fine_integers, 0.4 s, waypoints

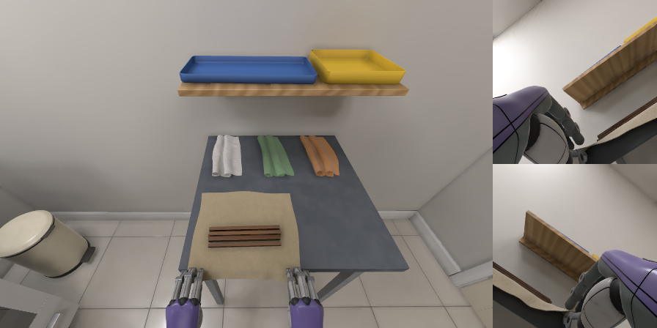R 312 -109 7, 93 0 -38, 38 0 93, 4, tips 15 38 124, 21 56 125, 4 58 125, -13 55 122. L 311 116 7, 93 0 -38, -38 0 -93, 6, tips 16 -37 124, 21 -58 125, 4 -58 125, -13 -56 122. Base. Head 0 45. Camera 177 0 528, 71 0 -70, 0 -100 0
31198,-10945,740,14864,14889,10043,388,1543,3845,12354,2110,5632,12489,430,5834,12485,-1286,5516,12206,31143,11601,664,-14847,14888,-9994,622,1555,-3667,12366,2081,-5777,12477,388,-5803,12475,-1268,-5591,12167,0,0,0,-8,7802

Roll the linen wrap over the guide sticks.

31201,-10947,735,14865,14889,10042,0,1541,4117,12508,2086,5361,12555,431,5366,12559,-1286,4866,12204,31146,11601,658,-14849,14888,-9993,94,1456,-3928,12404,2080,-5425,12529,388,-5320,12486,-1274,-4838,12183,-3,-1,0,-7,7794
